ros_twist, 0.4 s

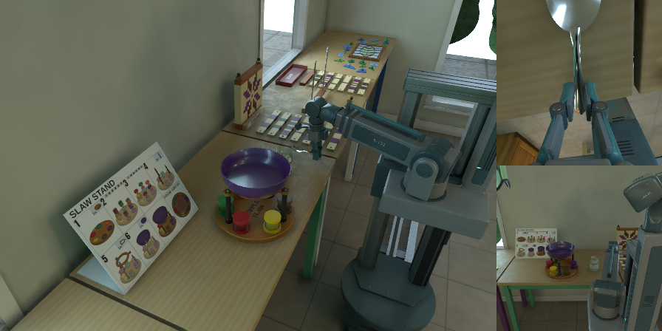R -55 -433 46, 3 14 -99, -97 24 0, 12. Base. Camera 1331 -120 971, -74 -35 -58, -43 91 0

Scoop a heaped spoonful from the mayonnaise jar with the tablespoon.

twist: {linear: {x: 0.035, y: -0.029, z: 0.071}, angular: {x: 0.00, y: 0.01, z: -0.71}}
gripper: {position: 0.000}
cmd_vel: {linear: {x: 0.000, y: 0.000}, angular: {z: 0.000}}
